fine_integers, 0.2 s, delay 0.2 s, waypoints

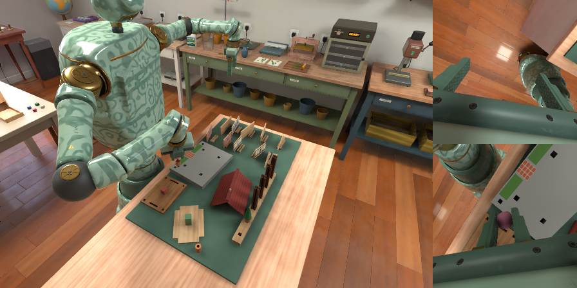R 315 -180 112, -19 32 -93, 85 53 0, 23. L 378 481 193, 0 0 -100, 0 -100 0, 110. Base. Camera 619 -767 710, -19 74 -64, 97 26 1
31532,-17990,11237,-13601,-24421,-2685,2303,37804,48124,19307,-31408,0,-46,11000,0,0,0

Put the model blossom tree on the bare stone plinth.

29247,-16187,9983,-12160,-25080,-2402,0,37809,48103,19362,-31422,1,14,11000,24,-38,6
